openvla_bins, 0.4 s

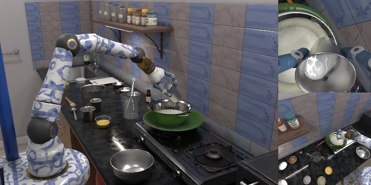R 148 -12 1451, 63 63 46, 66 -11 -74, 56, tips 0 -35 146, 32 18 146, -31 18 146. Camera 713, -2 -95 -31

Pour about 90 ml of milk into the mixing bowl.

154 131 140 142 137 97 74 128 128 128 127 128 128 128 128 128
